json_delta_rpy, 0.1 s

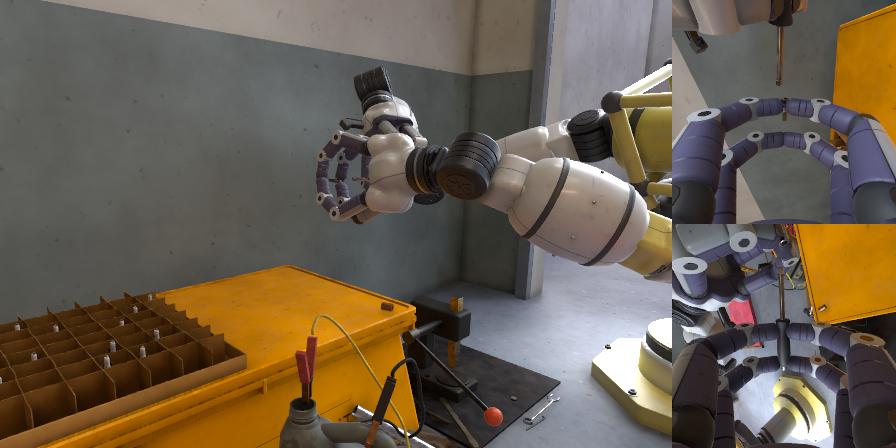R 784 -404 561, 23 63 -74, -7 -75 -66, 8, tips 30 -17 208, 29 16 209, -29 18 209, -29 -18 209. L 952 -433 584, 24 -96 -14, 12 17 -98, 2, tips 30 15 211, 29 -13 211, -29 -9 209, -29 10 209. Camera 1464 440 675, -51 -84 -18, -85 52 1

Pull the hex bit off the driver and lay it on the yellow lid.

{"right": {"grip": 0.00}, "left": {"position": {"x": 9.3, "y": 10.3, "z": -17.0}, "rotation": {"roll": 3.5, "pitch": -3.6, "yaw": -0.4}, "grip": 0.00, "index": {"index_x": 0.0, "index_y": 1.0, "index_z": -0.9}, "ring": {"ring_x": 0.0, "ring_y": -1.7, "ring_z": -1.3}}}
